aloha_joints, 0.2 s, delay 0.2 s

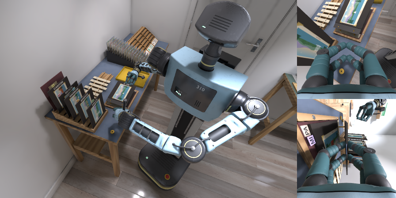R joints -46 7 74 64 -56 110 61, 45 -483 883, 92 37 -12, 11 5 99, 0, tips 19 -6 130, 19 7 131, -19 7 130, -19 -6 130. L joints 65 -12 -93 68 -77 47 -160, 292 -293 939, -36 -66 -66, -75 63 -23, 0, tips 19 6 130, 19 -7 131, -19 -6 131, -19 7 131. Torso joints 754. Base. Camera 638 140 1667, -56 -39 -73, -66 74 11
[1.133, -0.215, -1.624, 1.194, -1.344, 0.815, -2.791, 0.00, 0.019, 0.006, 0.130, 0.019, -0.007, 0.131, -0.019, -0.006, 0.131, -0.019, 0.007, 0.131, -0.803, 0.118, 1.290, 1.125, -0.984, 1.926, 1.061, 0.00, 0.019, -0.006, 0.130, 0.019, 0.007, 0.131, -0.019, 0.007, 0.130, -0.019, -0.006, 0.130, 0.754, 0.000, 0.000, 0.000]

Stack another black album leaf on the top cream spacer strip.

[1.133, -0.215, -1.624, 1.194, -1.344, 0.815, -2.791, 0.00, 0.019, 0.004, 0.130, 0.019, -0.004, 0.129, -0.019, -0.002, 0.129, -0.019, 0.003, 0.129, -0.797, 0.126, 1.283, 1.103, -0.991, 1.928, 1.046, 0.00, 0.019, 0.020, 0.113, 0.019, -0.035, 0.094, -0.019, -0.032, 0.096, -0.019, 0.032, 0.097, 0.754, 0.000, 0.000, 0.000]
